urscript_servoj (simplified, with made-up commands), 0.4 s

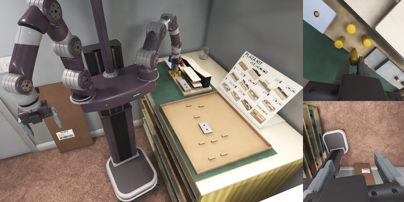R joints 44 -4 9 128 0 47 -44, 246 -370 352, 0 0 -100, 0 -100 0, 94. L joints 124 45 31 73 0 31 -16, -191 558 99, 0 0 -100, 95 31 0, 20. Torso joints 944. Base. Camera 876 -211 919, -67 34 -66, 47 88 -2
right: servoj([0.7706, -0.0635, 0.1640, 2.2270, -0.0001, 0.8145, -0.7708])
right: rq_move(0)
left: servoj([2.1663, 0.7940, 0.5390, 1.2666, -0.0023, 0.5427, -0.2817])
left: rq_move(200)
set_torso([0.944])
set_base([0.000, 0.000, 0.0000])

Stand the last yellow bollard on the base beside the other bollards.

left: servoj([2.1644, 0.8141, 0.5441, 1.2572, -0.0024, 0.5267, -0.2797])
left: rq_move(255)
